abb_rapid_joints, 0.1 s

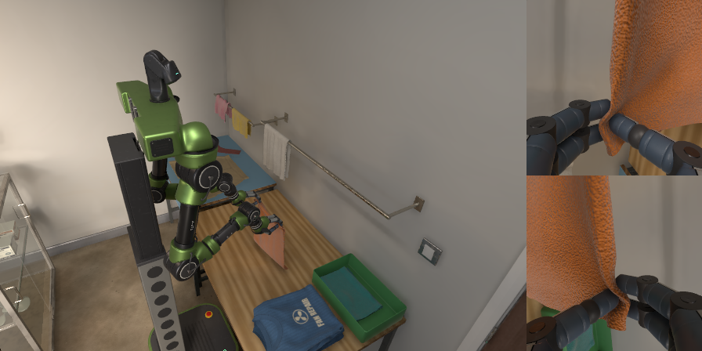R joints -16 -24 129 -2 -81 10, 467 -136 338, 90 11 -43, 43 1 90, 0, tips 0 -5 140, 12 9 145, -12 9 145. L joints -29 -20 126 -7 -82 24, 466 76 334, 90 -11 -43, -43 0 -90, 0, tips 0 4 139, 12 -10 144, -12 -9 144. Torso joints 839. Base. Camera -167 -1091 1349, 42 73 -54, 88 -48 3
T_ROB_R: MoveAbsJ [-15.7,-23.7,129.2,-2.0,-80.8,10.3], vmax, fine, tool0;
T_ROB_R: g_MoveTo 0.0;
T_ROB_R: Set_thumb [0.0,-4.9,140.3];
T_ROB_R: Set_index [11.5,9.0,144.8];
T_ROB_R: Set_middle [-11.5,8.9,144.9];
T_ROB_L: MoveAbsJ [-29.2,-20.0,126.0,-7.3,-82.4,23.7], vmax, fine, tool0;
T_ROB_L: g_MoveTo 0.0;
T_ROB_L: Set_thumb [0.0,4.3,139.3];
T_ROB_L: Set_index [11.5,-9.6,144.0];
T_ROB_L: Set_middle [-11.5,-9.2,144.2];
Set_torso [839.3];
Set_base [0.0,0.0,0.0];

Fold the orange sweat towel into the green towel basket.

T_ROB_R: MoveAbsJ [-10.9,-20.7,130.9,-0.6,-81.1,6.0], vmax, fine, tool0;
T_ROB_R: Set_thumb [0.0,16.5,127.3];
T_ROB_R: Set_index [11.5,-12.1,133.3];
T_ROB_R: Set_middle [-11.5,-13.0,133.5];
T_ROB_L: MoveAbsJ [-30.4,-15.7,126.4,-9.8,-83.2,24.0], vmax, fine, tool0;
T_ROB_L: Set_thumb [0.0,-14.8,127.6];
T_ROB_L: Set_index [11.5,10.2,133.9];
T_ROB_L: Set_middle [-11.5,10.4,134.0];
Set_base [-0.1,0.0,0.0];
